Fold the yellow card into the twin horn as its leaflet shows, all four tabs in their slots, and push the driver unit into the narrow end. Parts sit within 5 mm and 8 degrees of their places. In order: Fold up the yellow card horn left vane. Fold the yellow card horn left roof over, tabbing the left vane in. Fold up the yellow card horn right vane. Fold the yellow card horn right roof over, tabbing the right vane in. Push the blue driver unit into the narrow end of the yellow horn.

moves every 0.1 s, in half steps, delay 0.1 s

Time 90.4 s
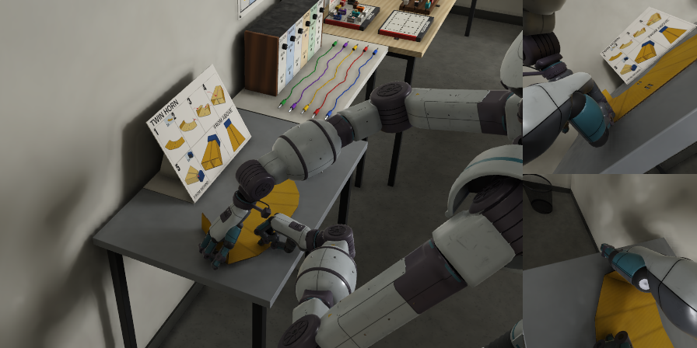C536 R485820588523597505405523478000t584618598i533601630m507606637e594730642 L505820601439577519565562457000t530446600i525438654m508446593e529773468

Li499497500
Rm500496500 Li499496500
Rm500495500
Rm500494500
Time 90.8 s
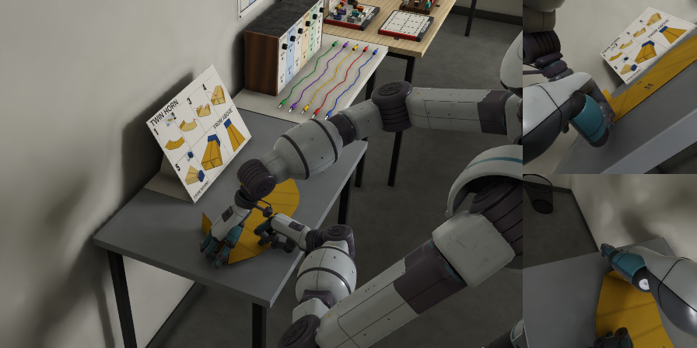C536 R486820588523597505405523477000t584618598i533601630m507609638e595730644 L505820601439577519565562457000t530446600i526439654m508446593e529773468

hold
Rm499493499
R502498506m499492499 Li499496501
R504490507
R507478510m499491499
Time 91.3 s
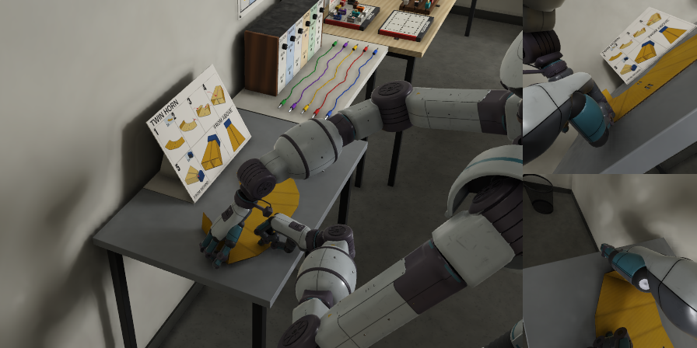C536 R486819588523597505405523477000t584618598i533601630m507609638e595730644 L505820601439577519565562457000t530446600i525438654m508446593e529773468

R510472512m499490499e508476519
R515466519
R518464524m500489498 Li499497500
R523468528m500488498
